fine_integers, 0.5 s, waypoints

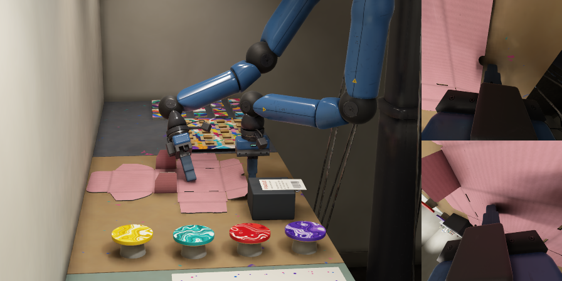R 505 -13 17, -23 53 -82, -2 -84 -54, 0. L 325 2 16, -2 0 -100, -100 4 2, 0. Base. Camera 652 1876 717, -10 -95 -30, -99 11 0
50462,-1304,1745,-25553,-570,3046,0,32457,225,1553,21726,-22576,-231,0,0,0,0

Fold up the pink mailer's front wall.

50000,-1310,829,-25640,-510,3256,26,34568,289,3795,21704,-22714,69,139,6,-2,-1
